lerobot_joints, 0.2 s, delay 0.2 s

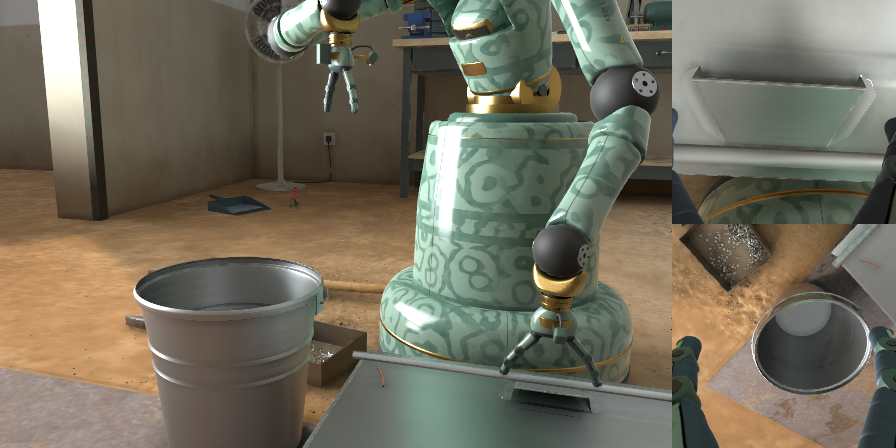R joints 83 30 -81 127 66 -100 3, 347 -32 518, 0 0 -100, 0 100 0, 83, tips 0 -50 96, 0 49 97. L joints 5 27 -5 61 35 -45 124, 225 335 170, 0 0 -100, 72 -70 1, 83, tips 0 57 92, 0 -57 92. Torso joints 16. Camera 801 843 520, -45 -87 -20, -89 45 0
{"right_j1.pos": 83.0, "right_j2.pos": 30.3, "right_j3.pos": -80.7, "right_j4.pos": 127.1, "right_j5.pos": 66.4, "right_j6.pos": -100.0, "right_j7.pos": 2.6, "right_grip.pos": 100, "right_thumb_x.pos": 0.0, "right_thumb_y.pos": -49.5, "right_thumb_z.pos": 96.4, "right_index_x.pos": 0.0, "right_index_y.pos": 49.0, "right_index_z.pos": 96.9, "left_j1.pos": 4.9, "left_j2.pos": 26.7, "left_j3.pos": -5.2, "left_j4.pos": 61.0, "left_j5.pos": 34.8, "left_j6.pos": -45.1, "left_j7.pos": 123.5, "left_grip.pos": 100, "left_thumb_x.pos": 0.0, "left_thumb_y.pos": 57.3, "left_thumb_z.pos": 92.0, "left_index_x.pos": 0.0, "left_index_y.pos": -57.4, "left_index_z.pos": 91.8, "t1.pos": 16.1}

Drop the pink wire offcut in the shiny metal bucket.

{"right_j1.pos": 82.9, "right_j2.pos": 30.3, "right_j3.pos": -80.7, "right_j4.pos": 127.0, "right_j5.pos": 66.4, "right_j6.pos": -100.0, "right_j7.pos": 2.6, "right_grip.pos": 100, "right_thumb_x.pos": 0.0, "right_thumb_y.pos": -49.5, "right_thumb_z.pos": 96.5, "right_index_x.pos": 0.0, "right_index_y.pos": 49.0, "right_index_z.pos": 96.9, "left_j1.pos": -0.7, "left_j2.pos": 28.9, "left_j3.pos": -3.0, "left_j4.pos": 72.6, "left_j5.pos": 33.6, "left_j6.pos": -50.7, "left_j7.pos": 128.0, "left_grip.pos": 100, "left_thumb_x.pos": 0.0, "left_thumb_y.pos": 57.3, "left_thumb_z.pos": 92.1, "left_index_x.pos": 0.0, "left_index_y.pos": -56.9, "left_index_z.pos": 92.3, "t1.pos": 16.1}
